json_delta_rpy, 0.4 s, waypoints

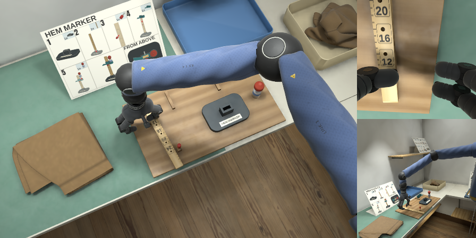R 824 96 62, 0 0 -100, -4 100 0, 45, tips 0 -35 158, 15 33 160, -15 32 160. Base. Camera 255 181 1441, 36 -15 -92, -38 -93 0

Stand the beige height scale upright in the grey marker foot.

{"arm": {"position": {"x": -20.8, "y": -50.1, "z": 19.6}, "rotation": {"roll": 0.3, "pitch": 0.4, "yaw": 3.7}, "thumb": {"thumb_x": 0.0, "thumb_y": -0.3, "thumb_z": -0.2}, "index": {"index_x": 0.0, "index_y": 0.3, "index_z": 0.1}, "middle": {"middle_x": 0.0, "middle_y": 0.1, "middle_z": -0.2}}, "base": {"forward": 0.0, "left": -0.1, "turn_left": 0.0}}
